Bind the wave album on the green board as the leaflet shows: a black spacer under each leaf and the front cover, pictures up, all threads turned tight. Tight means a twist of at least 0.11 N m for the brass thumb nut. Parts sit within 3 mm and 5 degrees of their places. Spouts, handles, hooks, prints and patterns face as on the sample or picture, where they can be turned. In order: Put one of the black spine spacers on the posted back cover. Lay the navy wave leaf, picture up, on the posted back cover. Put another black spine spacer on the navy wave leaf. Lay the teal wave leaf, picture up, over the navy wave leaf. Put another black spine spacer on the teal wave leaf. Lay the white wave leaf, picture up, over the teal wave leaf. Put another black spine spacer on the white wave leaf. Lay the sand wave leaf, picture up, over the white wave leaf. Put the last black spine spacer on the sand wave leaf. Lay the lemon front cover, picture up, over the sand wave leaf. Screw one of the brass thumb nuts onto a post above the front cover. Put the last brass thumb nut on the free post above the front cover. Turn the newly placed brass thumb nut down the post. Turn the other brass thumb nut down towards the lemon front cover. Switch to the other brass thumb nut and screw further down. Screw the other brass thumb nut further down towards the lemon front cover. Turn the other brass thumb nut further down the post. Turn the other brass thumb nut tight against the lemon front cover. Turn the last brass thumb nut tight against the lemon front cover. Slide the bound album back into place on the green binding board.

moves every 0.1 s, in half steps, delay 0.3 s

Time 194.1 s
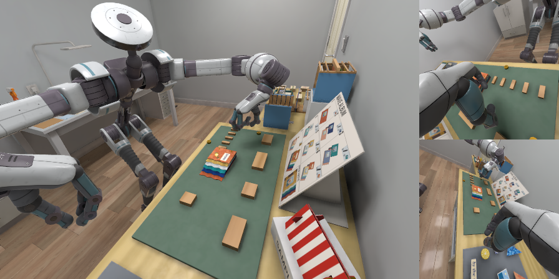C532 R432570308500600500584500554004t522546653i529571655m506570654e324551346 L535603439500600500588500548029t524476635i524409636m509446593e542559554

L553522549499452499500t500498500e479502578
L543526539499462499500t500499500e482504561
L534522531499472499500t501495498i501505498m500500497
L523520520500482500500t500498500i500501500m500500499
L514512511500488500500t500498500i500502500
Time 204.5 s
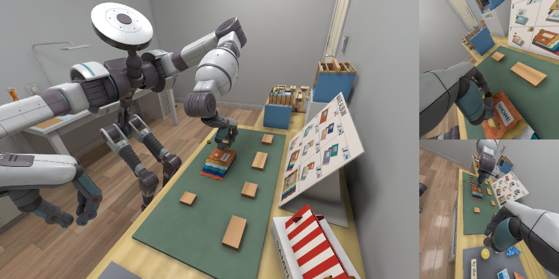C532 R432570308500600500584500554004t522546653i529571655m506570654e324552346 L512612417500600500440500420006t524461633i527426635m509445579e522515493

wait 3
L506502494500498500500
L508504489
L513506484
L513506484
L511508489
L507508493
L504506496
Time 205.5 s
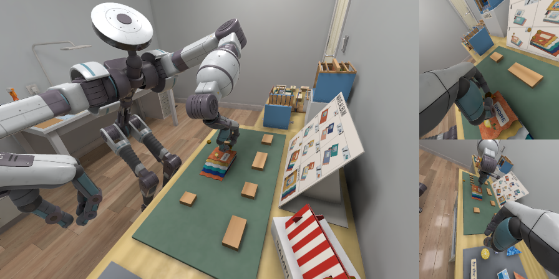C532 R432570308500600500584500554004t522546653i529571655m506570654e324552346 L514613415500600500440500420006t524461633i527426635m509445579e522516492

L501504496
hold
L500500500
hold
hold
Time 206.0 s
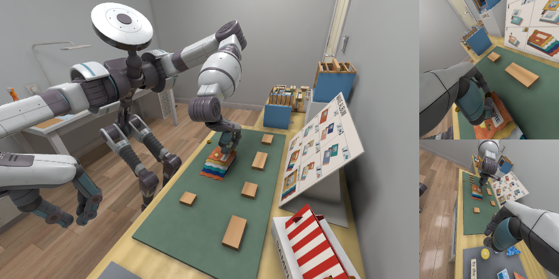C532 R432570308500600500584500554004t522546653i529571655m506570654e324552346 L516614413500600500440500420006t524461633i527426635m509445579e522518490

L501502501
L500504503
L501506504
L501506504
hold
L501504501
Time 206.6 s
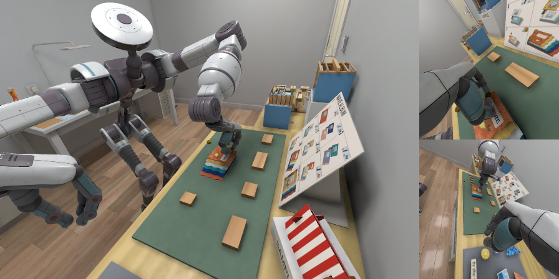C532 R432570308500600500584500554004t522546653i529571655m506570654e324552346 L516615414500600500440500420006t524461633i527426635m509445579e522518491

L500504503
hold
L499504501
Lt501495499
L499506499
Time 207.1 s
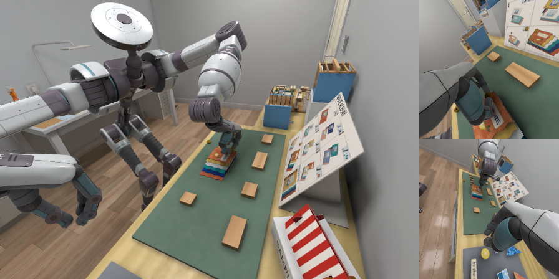C532 R432570308500600500584500554004t522546653i529571655m506570654e324552346 L516615414500600500440500420006t524461632i527426635m509445579e523518491

hold
L500500497
L501500499
L503502500
hold
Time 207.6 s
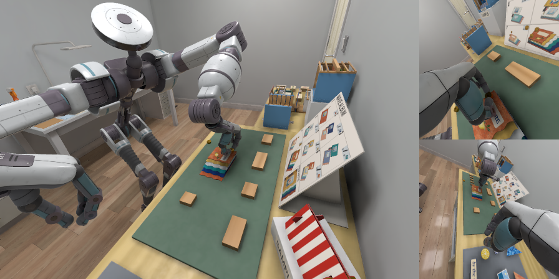C532 R432570308500600500584500554004t522546653i529571655m506570654e324552346 L516616414500600500440500420006t525461633i527426635m509445579e523519491

L501502501
hold
hold
L499502501
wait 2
L500502500
hold
L500502500500504500500t501493497i501507497
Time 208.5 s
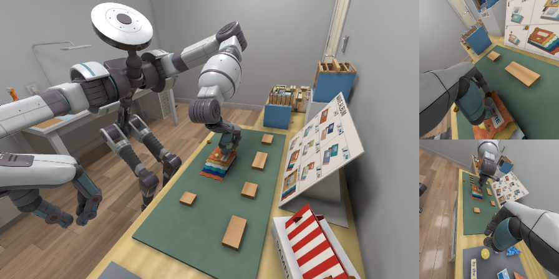C532 R432570308500600500584500554004t522546653i529571655m506570654e324552346 L516616414500600500440500420006t525462633i527426635m509445579e523519491

L501502501500522500500t501489496i501510495m500500501e499486507
L503502500500544500500t502488496i502511495
L503502500500574500500t501487496
L503502500500594500500i502512495m500500499e519474558
L503502500500606500500i502512494
L503502497499608501500e546510599
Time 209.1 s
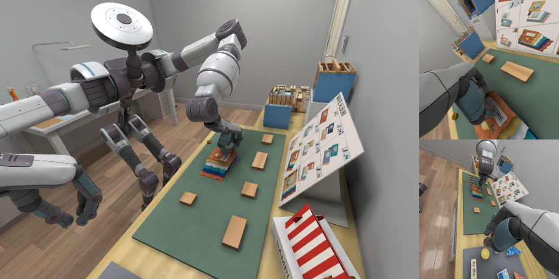C532 R432570308500600500584500554004t522546653i529571655m506570654e324552346 L516616414500600500425500434005t525461633i527426635m509445579e523517492

L503502497499610501500
L504502499497610500500
L504500499497610500500e533514614
L501500499499608501500e526512610
L501500499499602501500e519512597
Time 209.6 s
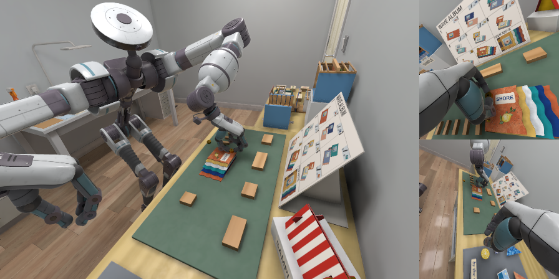C532 R432570308500600500584500554004t522546653i529571655m506570654e324552346 L517616414500600501402500520005t525460633i527426635m509445578e530516512

L501502499499594501500
L501502499497582503500e507506558
L501502499497568503500
L500502500500560503500
L500502500500556503500
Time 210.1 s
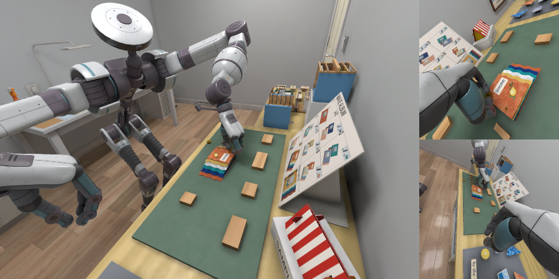C532 R432570308500600500584500554004t522546653i529571655m506570654e324552346 L517616413501600501453499588005t525460633i527425635m509445578e536518536

L499502499499554501500e509526511
L500500497499552501500e521570518
L500500497499552501500e528604522
Re499502501 L501500499500552503500e527616515
L499500499500558503500
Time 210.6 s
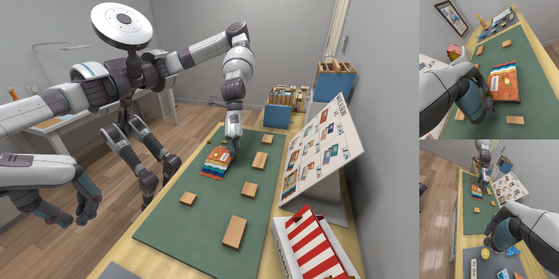C532 R432570308500600500584500554004t522546653i529571655m506570654e324552346 L517616413501600500503500600005t525460633i527426635m509445578e537519542

L499500499500564503500
L497500497500570500500
L497500497500578500500
L497500497501590501500e497550426
L497500500501600501500
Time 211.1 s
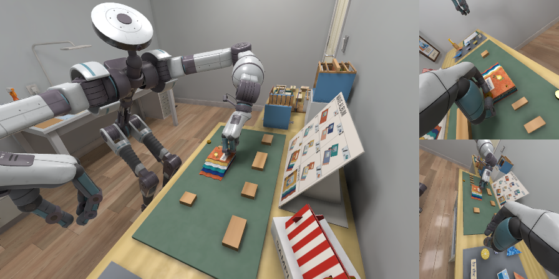C532 R432570308500600500584500554004t522546653i529571655m506570654e324552346 L517617413500600500551500586005t525460633i527425635m509445578e542543543

L496500499503606500500e484524394
L496500499503608500500
L496500499503610497500e471494384
L496500501503610497500e467476388
L496500501503608497500
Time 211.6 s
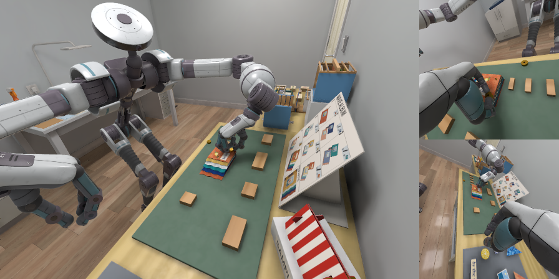C532 R432570308500600500584500554004t522546653i529571655m506570654e324552346 L516617413500600499598500520004t525460633i527426635m509445578e541555526

L499502501503608497500e463460404
L499502501503608497500e460424418
L499502501503608494500e456396428
L500502503503608494500e462418445
L501502501501600496500t500489495i503513493e473446465
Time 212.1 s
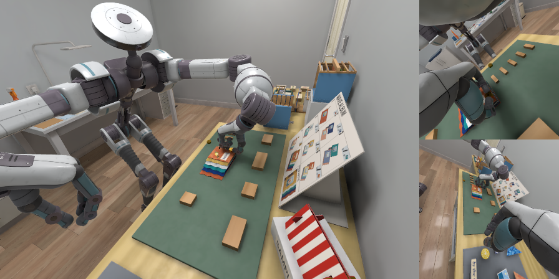C532 R432570308500600500584500554004t522546653i529571655m506570654e324552346 L515616413498600498573500432005t525460633i527425635m509445578e534552501

L501502501501580496500
L503502500501552496500
L503500500500526497500
hold
hold
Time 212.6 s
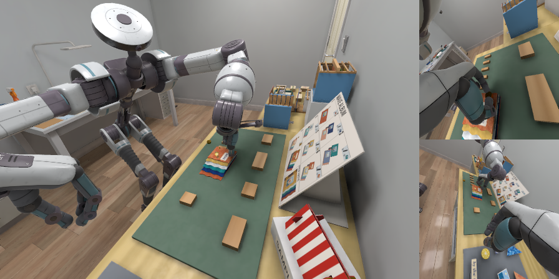C532 R432570308500600500584500554004t522546653i529571655m506570654e324552346 L515616414499600500500500400005t525460633i528426635m509445578e527536490

hold
Lt500494498i500507497
L501498499t500499500i500501500
L500496500500498500500t500501500i500499500
L500494500500496500500
L500490500500490500500t500501499i500499499
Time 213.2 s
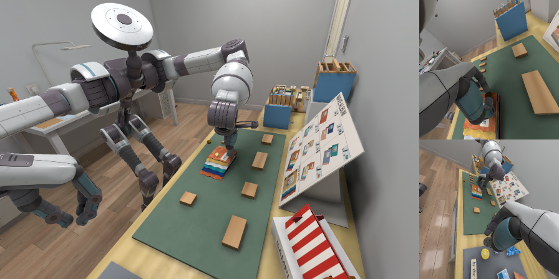C532 R432570308500600500584500554004t522546653i529571655m506570654e324552346 L515616414500600500493500400005t525460633i527425635m509445578e527535490

L500484500500482500500t500501499
L500478500500474500500t500504500i500495500m500500502e500492503
L500478500500472500500t500507500i499492500m500501507e499488501
L500484500500480500500t500505500i498493500
Lt500503500m500500507
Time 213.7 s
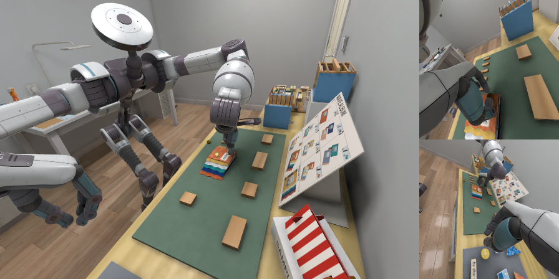C532 R432570308500600500584500554004t522546653i529571655m506570654e324552346 L515614414500600500502500400008t524462633i527424635m509445578e527535490

Lm500500507
Lm500500507
hold
L500498503500494500500e499490499
L497494506500488500500e496482499
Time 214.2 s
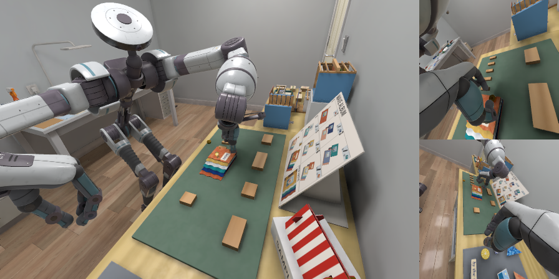C532 R432570308500600500584500554004t522546653i529571655m506570654e324552346 L515611414500600500514500401017t524468633i526416635m509446589e527533491

Re500498500 L494488509500478500500e496470507
L492484514500468500500e501476513
L489482520500456500500e510484527
L487480524500446500500e519494541
L486480528500440503500e521492549
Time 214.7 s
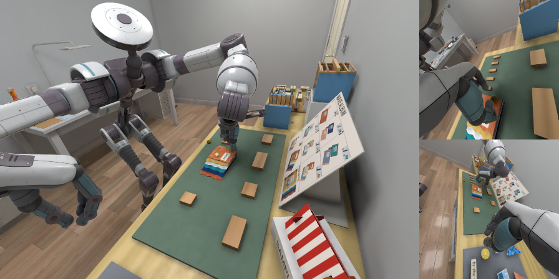C532 R432570308500600500584500554004t522546653i529571655m506570654e324552346 L514610415500600500525500403017t524468633i526416635m509446592e526530491

L483482528500436503500e523492556
L483484528499436501500e529502568
L483486528500434500500
L483490531500434503500
L483494531500434503500e523496579
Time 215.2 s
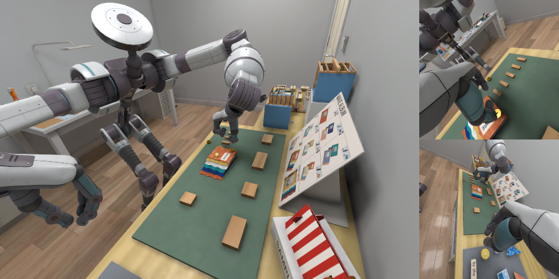C532 R432570308500600500584500554004t522546653i529571655m506570654e324552346 L510605421501600500568499427017t524468633i526416635m509446592e530526501

L485496530499436501500e520492585
L483496528499436501500e516488586
L482498530499434501500e519506595
L483500531499434501500e515506593
L485502530499434501500
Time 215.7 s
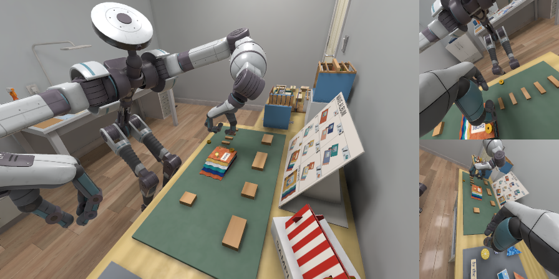C532 R432570308500600500584500554004t522546653i529571655m506570654e324551346 L506603428501600500597499476017t524468633i526416635m509446593e536525520

L483502528497436503500e509512599
L482506530497436503500e506516599
L483508531497434500500e498498596
L485510530499434499500e493494589
L483510528497436500500e492498585
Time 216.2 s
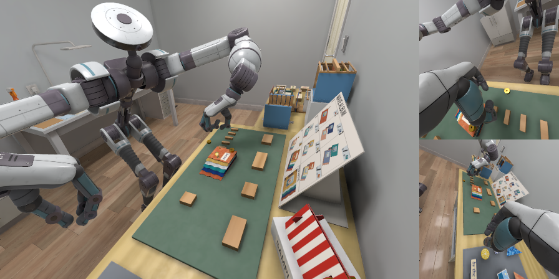C532 R432570308500600500584500554004t522546653i529571655m506570654e324551346 L501603435500600501595500532017t524468633i525416635m509446593e539525543

L483514528497440500500e490500575
L486514526497442500500e489498565
L486516523499450501500e495516557
L489512517497458500500e497526545
L492512514499466499500e500530534
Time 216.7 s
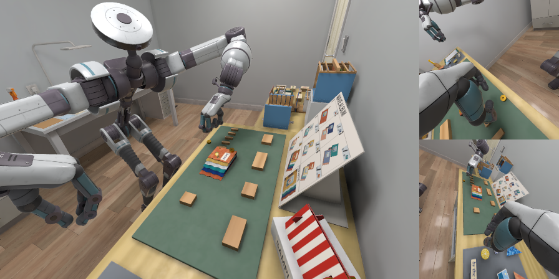C532 R432570308500600500584500554004t522546653i529571655m506570654e324551346 L497606442500600501563499577017t524468633i525416635m509446593e537525564

L493510513499474499500e497514523
L494508509500482500500e497502511
L497504503500488500500e499498507
L499502501
hold
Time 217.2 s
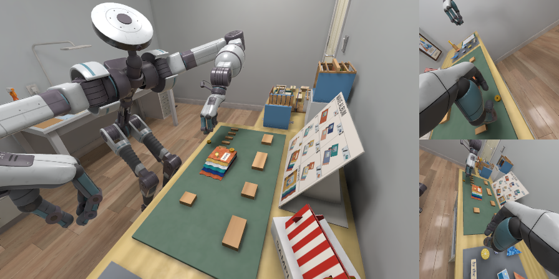C532 R432570308500600500584500554004t522546653i529571655m506570654e324552346 L494609446500600500536500593017t524468633i525416635m509446593e536529574

hold
hold
L499508499
L496516496
L494530492
L494538489
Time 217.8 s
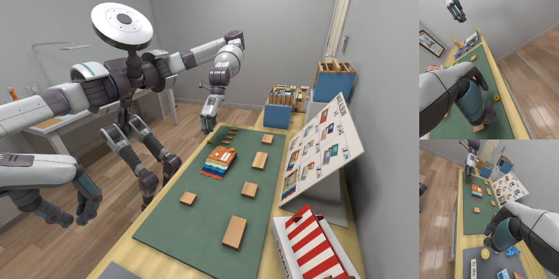C532 R432570308500600500584500554004t522546653i529571655m506570654e324552346 L494610447500600500532500595017t524468633i526416635m509446593e536529575

L494542489e508512477
L494540492e507508482
L496534496
L497530500
L500522500
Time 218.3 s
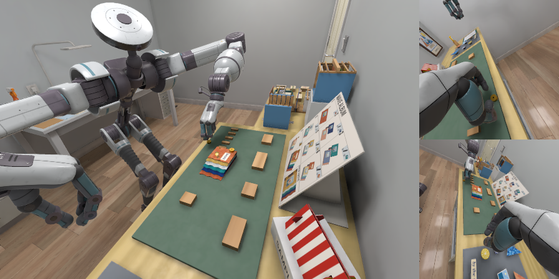C532 R432570308500600500584500554004t522546653i529571655m506570654e324551346 L493617445500600500532500595017t524468633i525416635m509446593e537532571

L500518500
L500512500
L500508500
hold
L500504500
